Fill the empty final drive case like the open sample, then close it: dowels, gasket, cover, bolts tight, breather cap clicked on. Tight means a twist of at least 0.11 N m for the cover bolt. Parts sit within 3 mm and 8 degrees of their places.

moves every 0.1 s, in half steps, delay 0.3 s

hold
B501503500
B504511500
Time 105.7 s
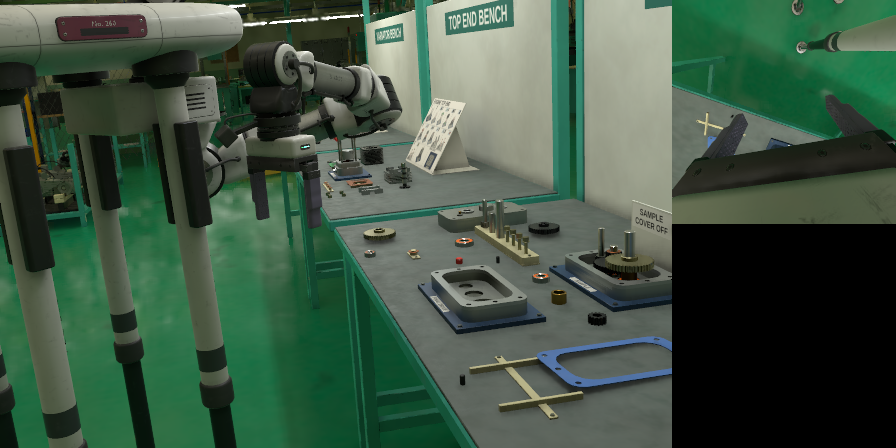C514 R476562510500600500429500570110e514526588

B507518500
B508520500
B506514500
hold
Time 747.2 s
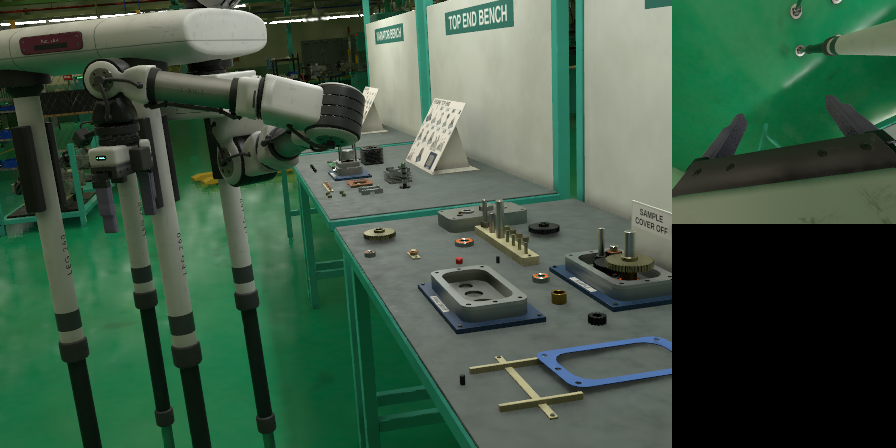C514 R411562530501600500525500597110e499526536

hold
hold
hold
hold
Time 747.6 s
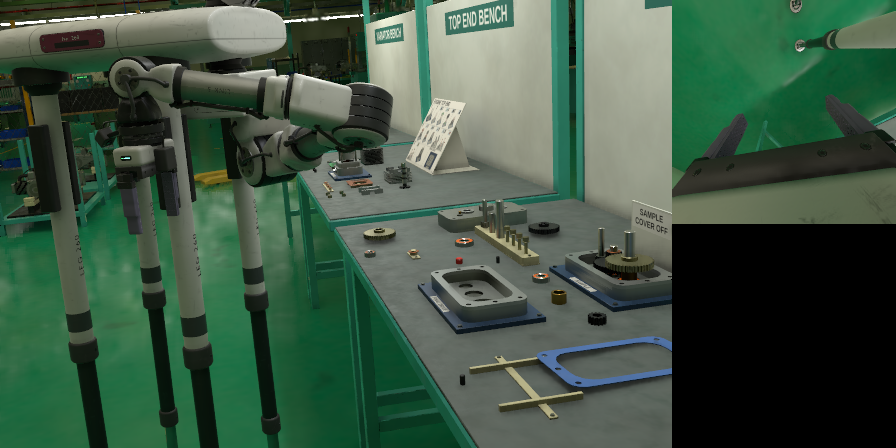C514 R420562527500600500525500597110e506526533

hold
hold
hold
B494503500
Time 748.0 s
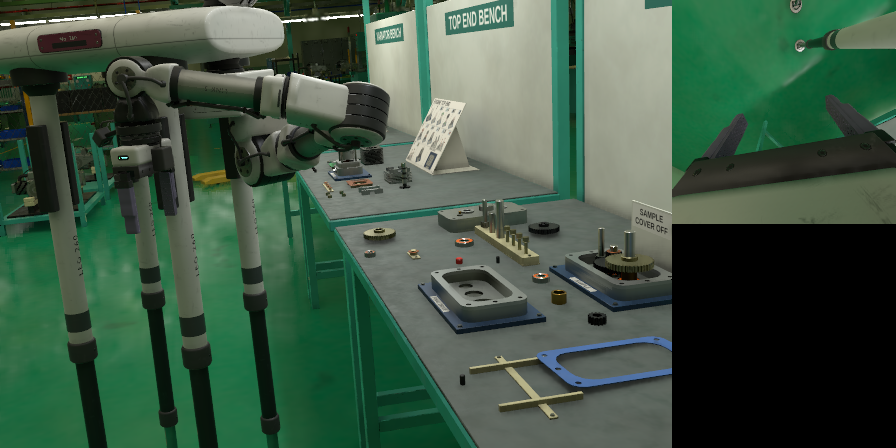C514 R419562528500600500525500597110e506526533

B485507500
B479510500
B483508500
hold
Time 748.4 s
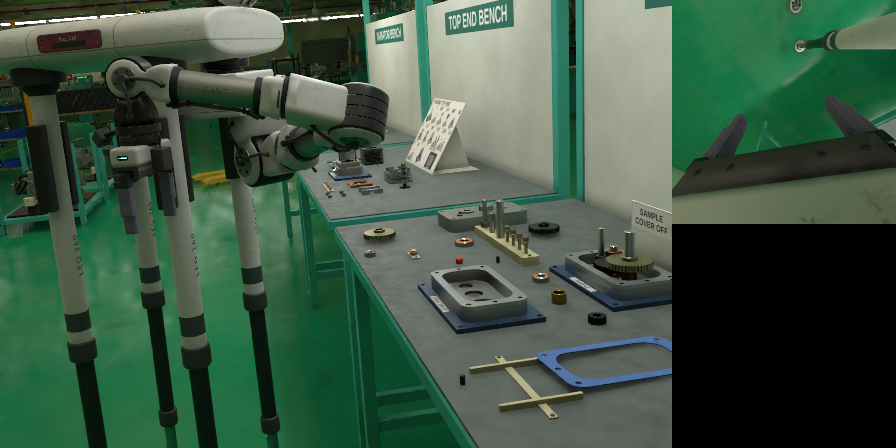C514 R417562529500600500525500597110e503526535

hold
hold
hold
hold
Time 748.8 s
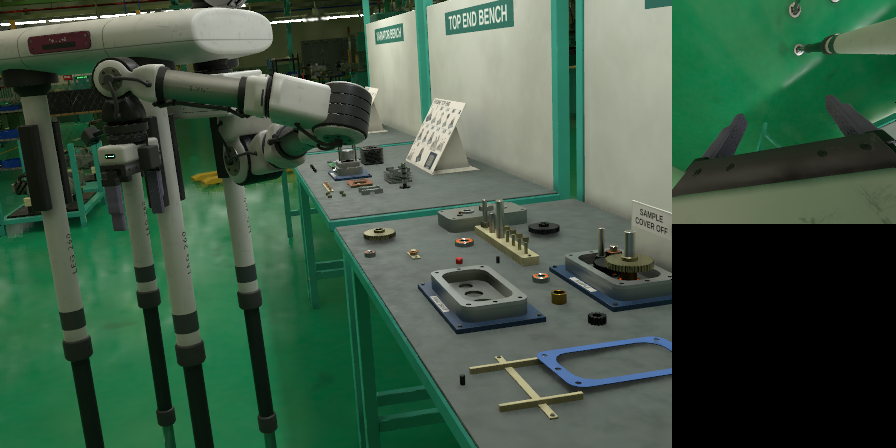C514 R413562533500600500525500597110e500526538

hold
hold
hold
hold
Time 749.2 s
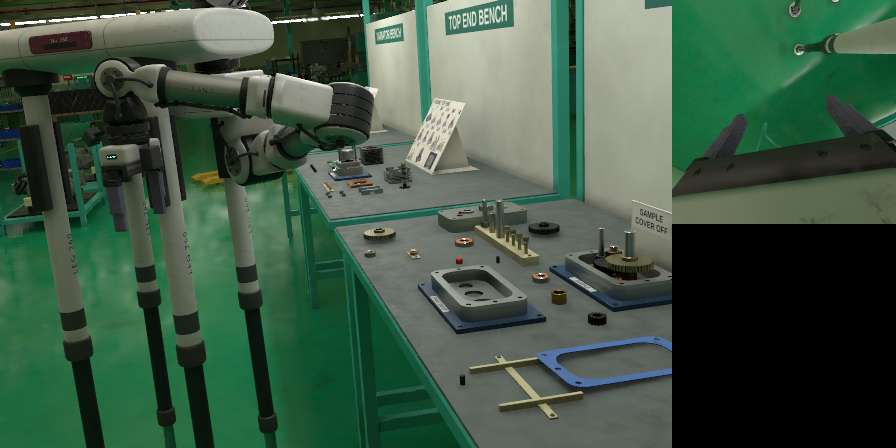C514 R413562532500600500525500597110e500526538

B507497500
B517492500
B522490500
B516492500
hold
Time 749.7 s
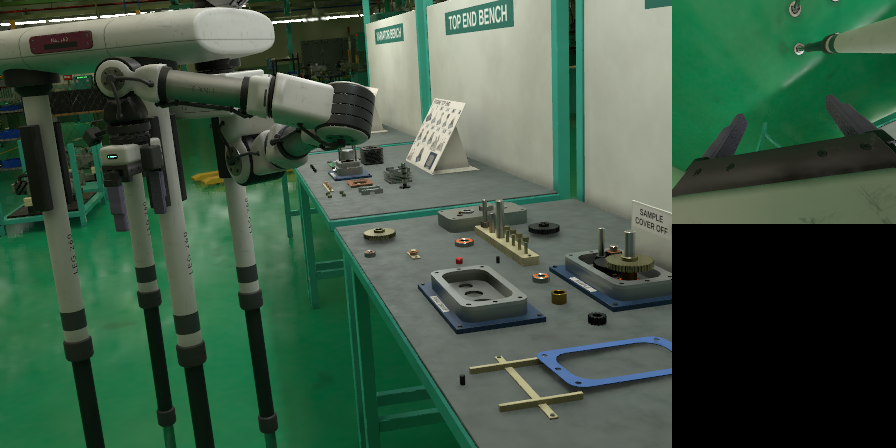C514 R415562531501600500525500597110e502526536

hold
hold
hold
hold
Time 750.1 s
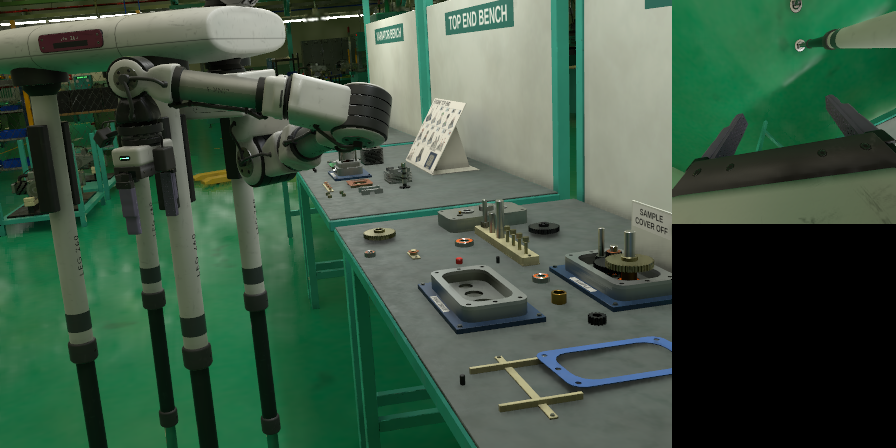C514 R419562527500600500525500597110e506526533

hold
B499500500
B493502500
B483506500
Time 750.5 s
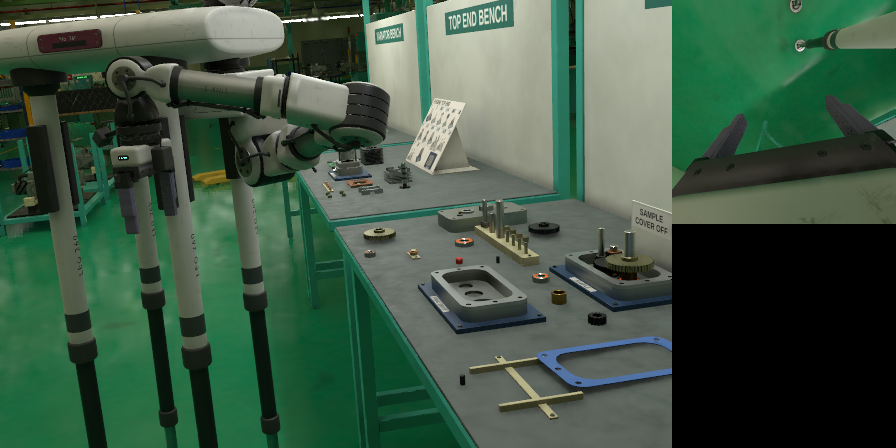C514 R419562527500600500525500597110e506526533

B478507500
B484505500
hold
hold
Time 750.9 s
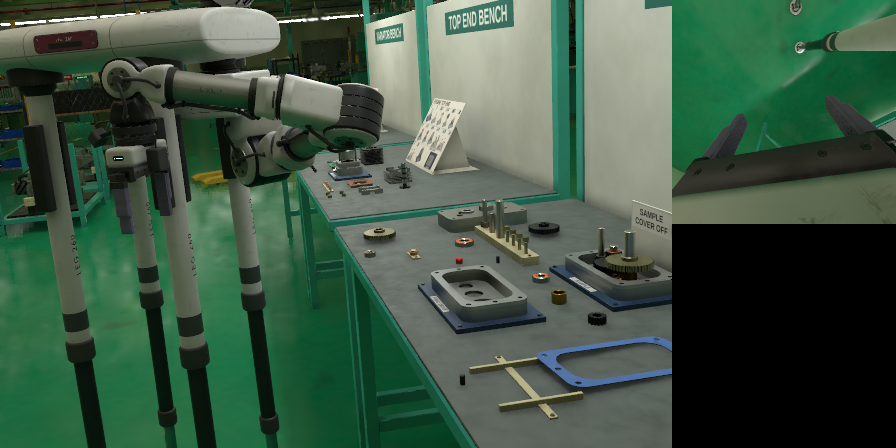C514 R415562530500600500525500597110e503526535

hold
hold
hold
hold
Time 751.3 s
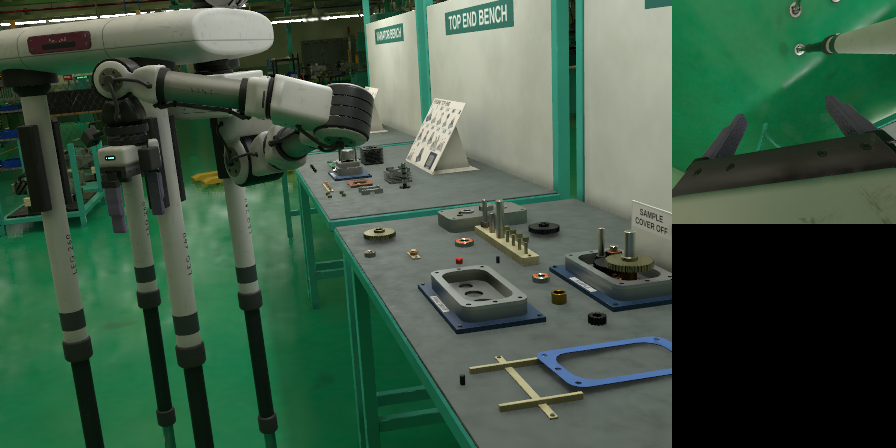C514 R413562531500600500525500597110e499526537

hold
hold
B501500500
B509498500
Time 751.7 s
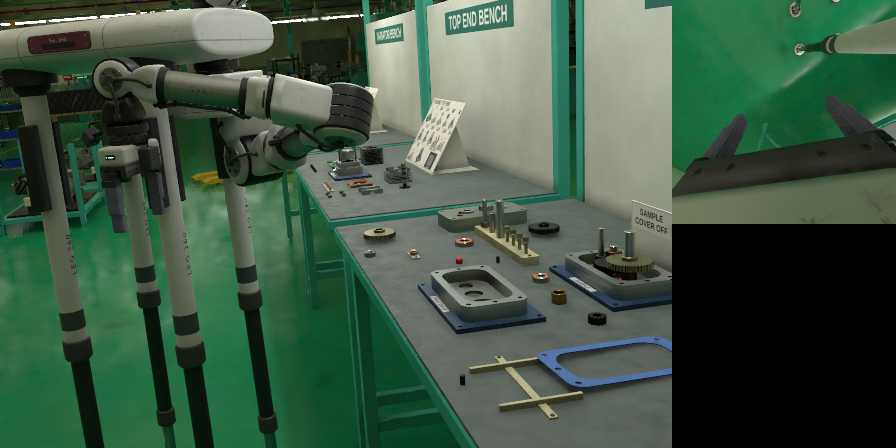C514 R412562531500600500525500597110e499526537

B519495500
B523494500
B515496500
hold
hold
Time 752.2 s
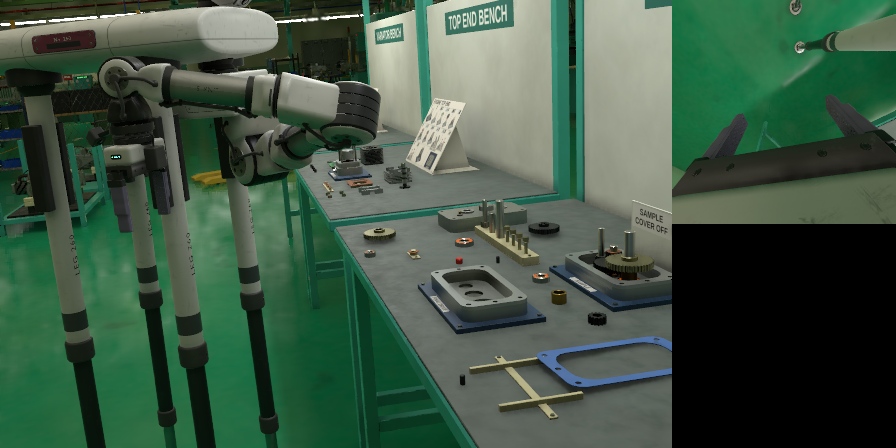C514 R418562528500600500525500597110e505526534

hold
hold
hold
hold
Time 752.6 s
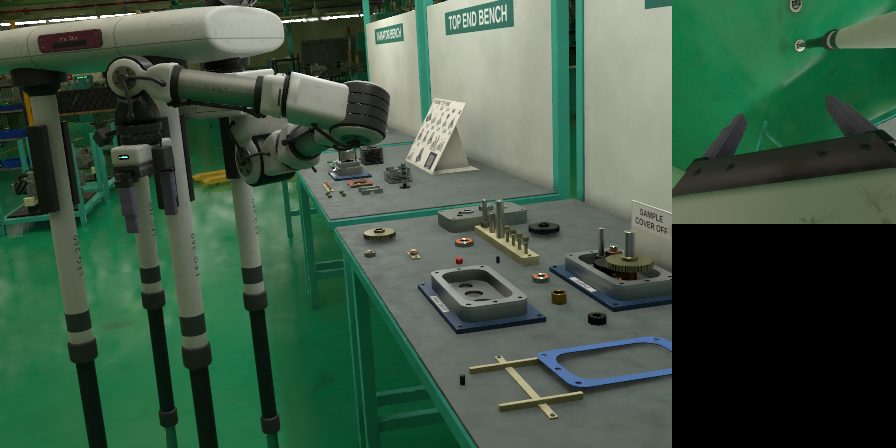C514 R419562528500600500525500597110e506526533

hold
hold
B498501500
B490503500
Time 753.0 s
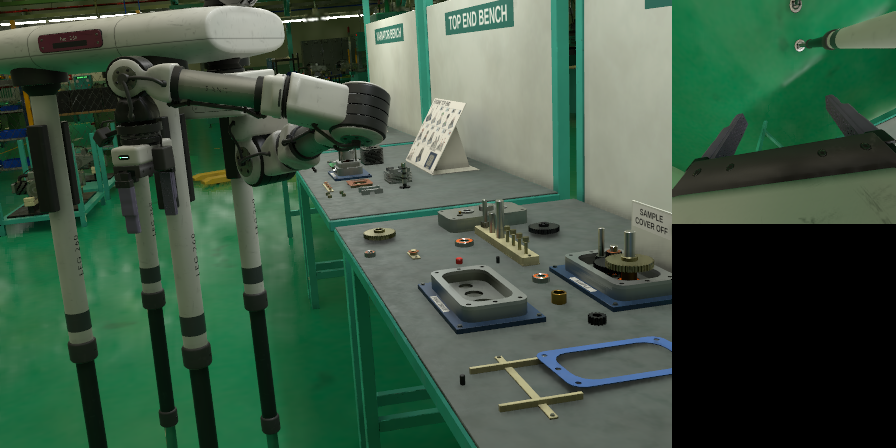C514 R419562528500600500525500597110e506526533

B481506500
B478507500
B485505500
hold
hold
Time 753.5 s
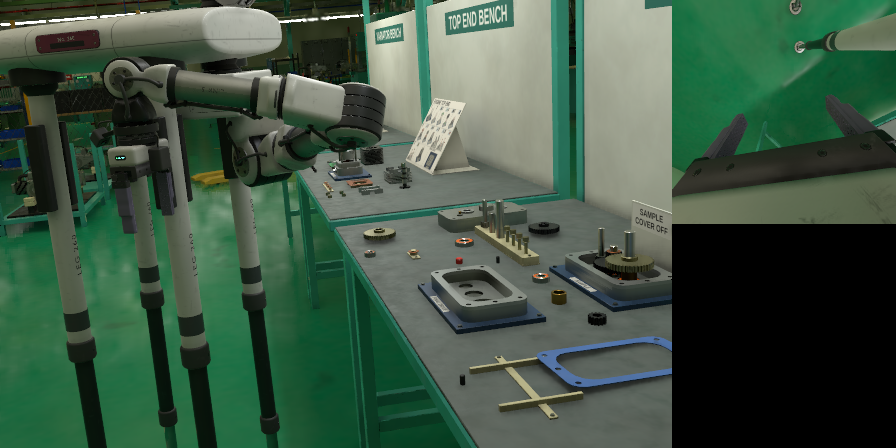C514 R414562531500600500525500597110e501526537

hold
hold
hold
hold
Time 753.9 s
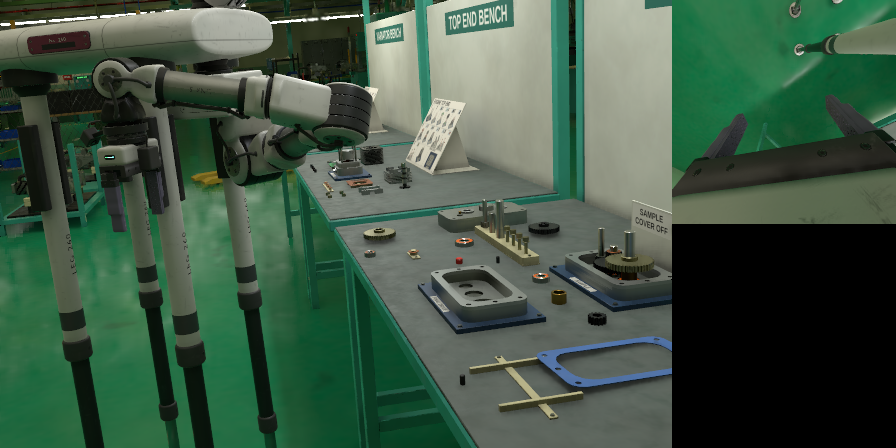C514 R412562532500600500525500597110e499526538

hold
B505498500
B516494500
B525490500
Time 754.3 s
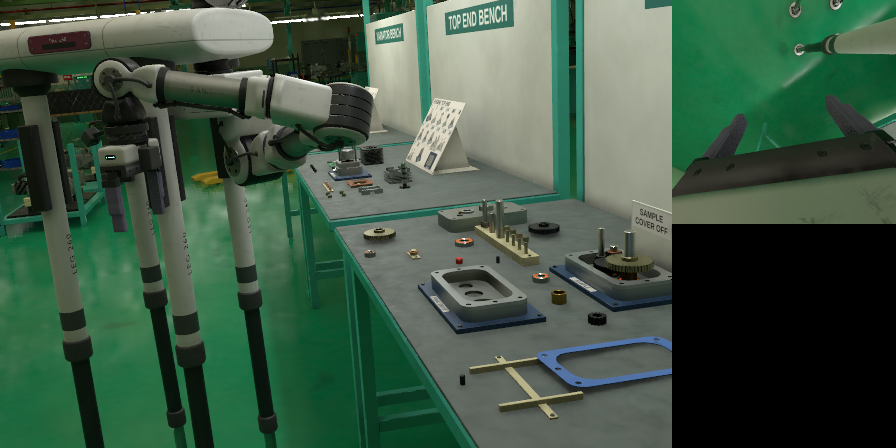C514 R412562532500600500525500597110e499526538

B524490500
hold
hold
hold
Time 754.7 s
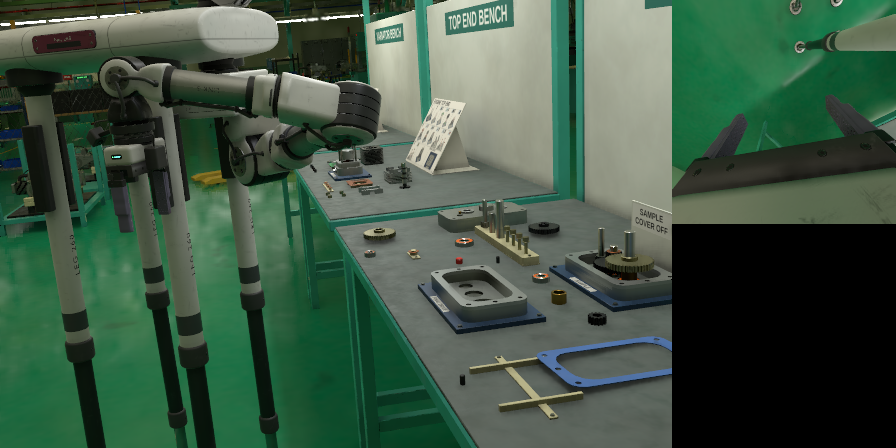C514 R419562527500600500525500597110e507526532

hold
hold
hold
hold
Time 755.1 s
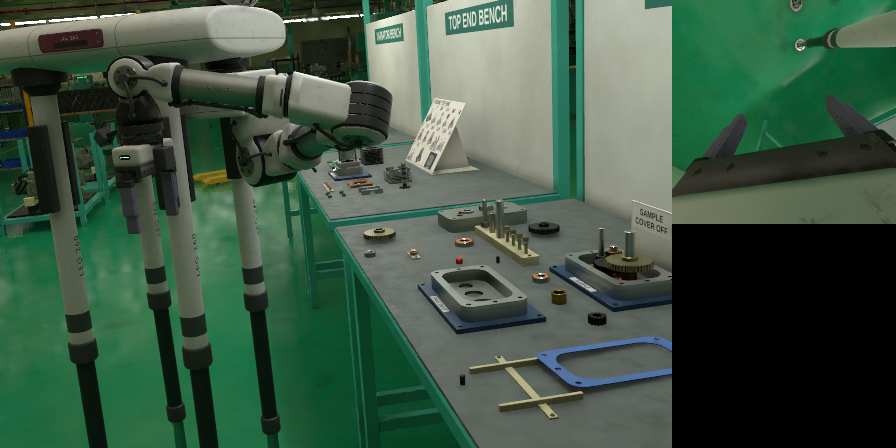C514 R419562527500600500525500597110e507526532

hold
hold
B496502500
B486506500
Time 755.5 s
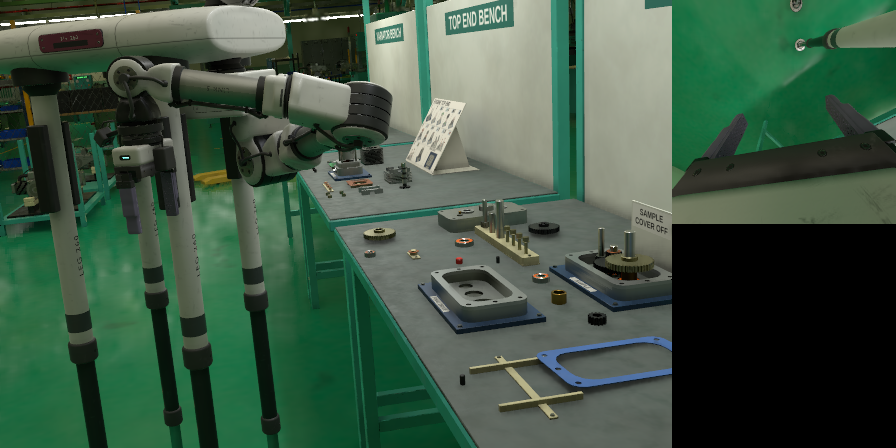C514 R420562527500600500525500597110e507526532

B477510500
B476511500
B485507500
hold
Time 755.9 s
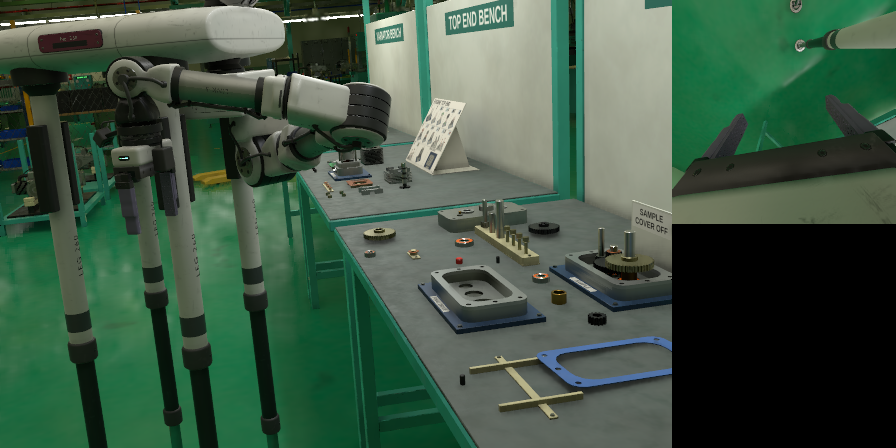C514 R418562528500600500525500597110e505526534

hold
hold
hold
hold
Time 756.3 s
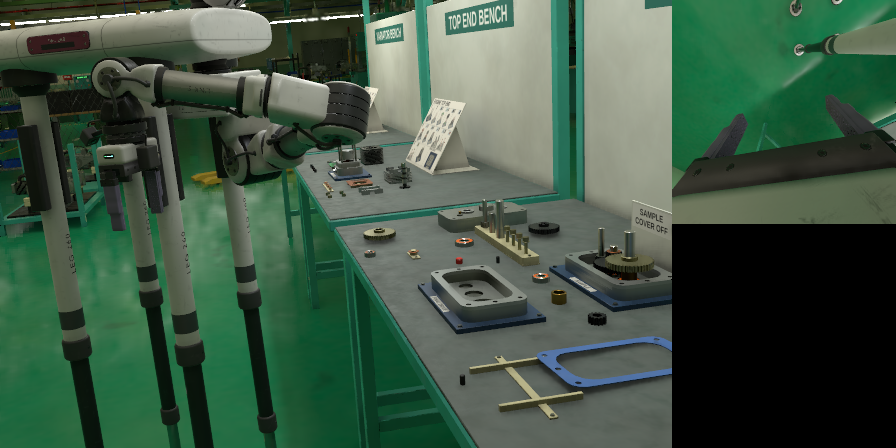C514 R412562533500600500525500597110e499526538

hold
hold
B494503500
B485507500
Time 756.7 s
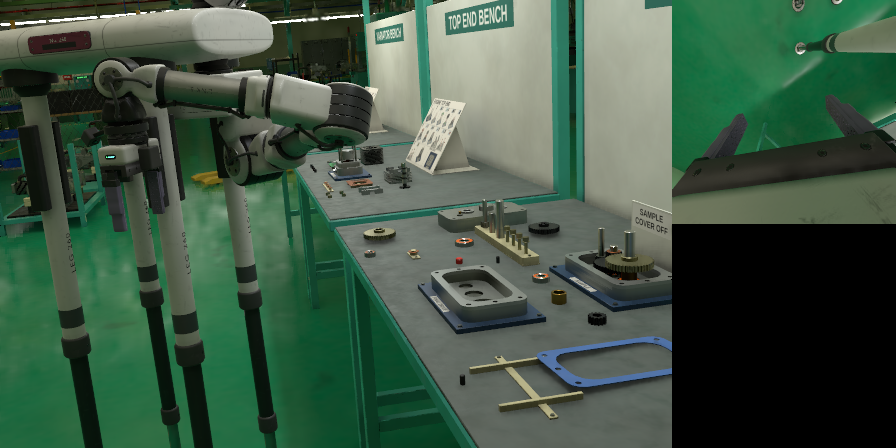C514 R412562533500600500525500597110e499526538

B479510500
B482508500
hold
hold
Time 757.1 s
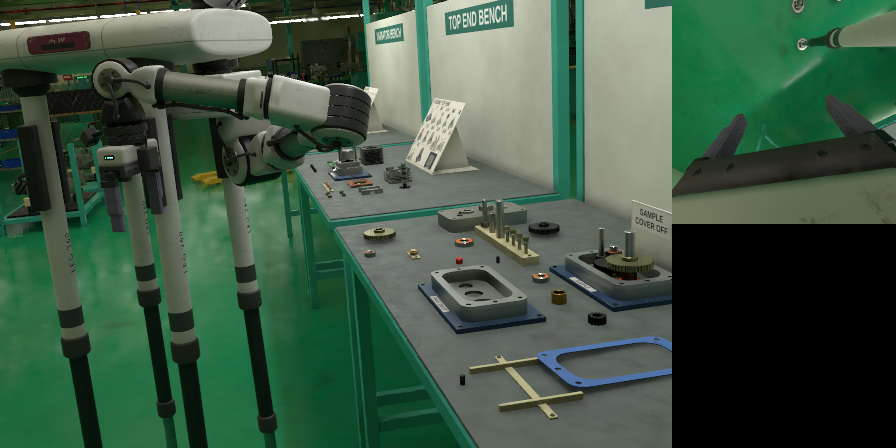C514 R409562535500600500525500597110e495526542

hold
hold
hold
hold
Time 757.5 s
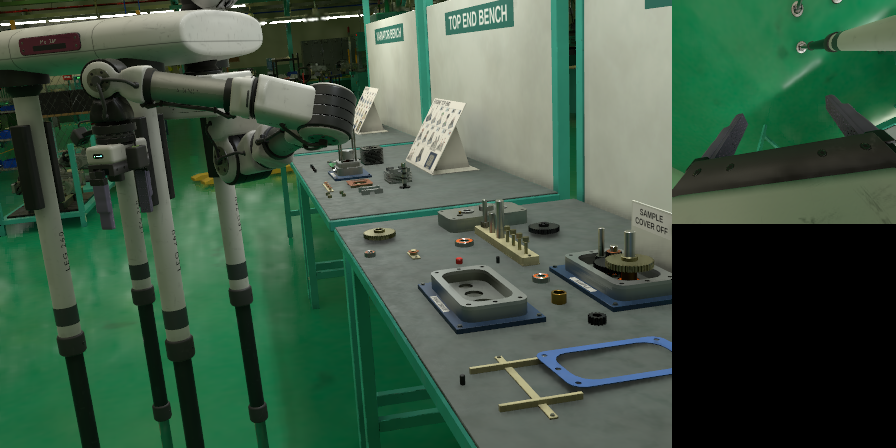C514 R406562538500600500525500597110e493526543

hold
B503499500
B511494500
B520490500
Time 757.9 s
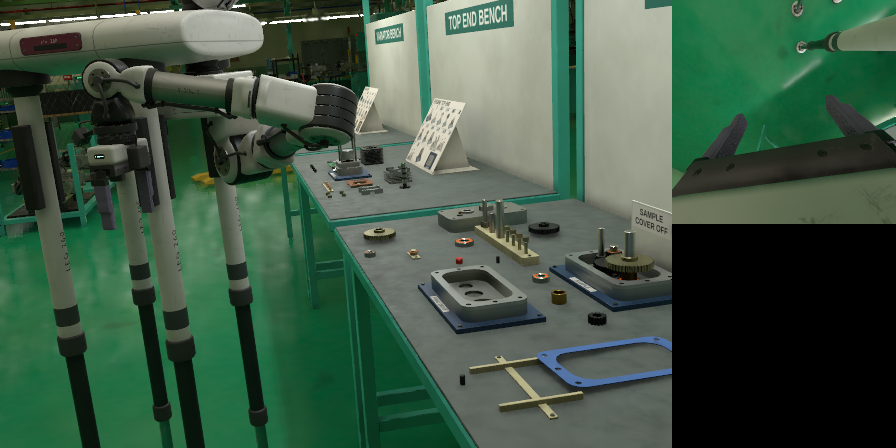C514 R406562537500600500525500597110e493526543

B521489500
B512493500
hold
hold
